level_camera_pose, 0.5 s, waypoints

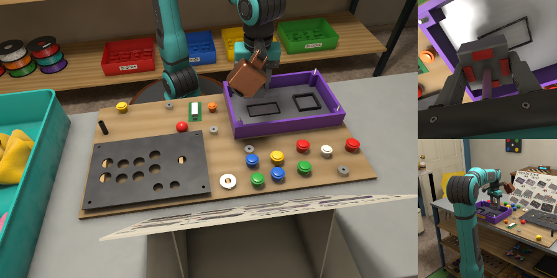R 96 497 624, -1 100 0, 100 1 -6, 55. Camera 610, -4 75 66, 100 6 0
R524624406499600500600501494055

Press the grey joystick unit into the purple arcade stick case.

R558632409500600500600500507043
